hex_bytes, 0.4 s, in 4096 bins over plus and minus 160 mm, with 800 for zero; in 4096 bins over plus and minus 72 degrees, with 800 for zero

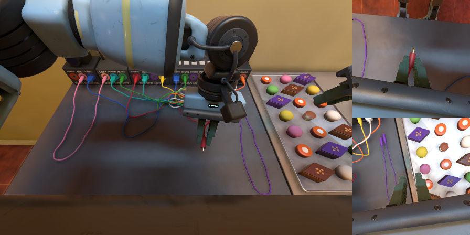R 347 245 220, -1 94 35, 100 1 0, 19. L 67 312 154, -5 94 -34, -99 1 16, 11. Base. Head 0 55. Camera 429, 0 82 57, 100 0 0

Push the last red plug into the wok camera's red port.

800800800800800800D356E3CB97A06C6801B4EFFF800800800800800
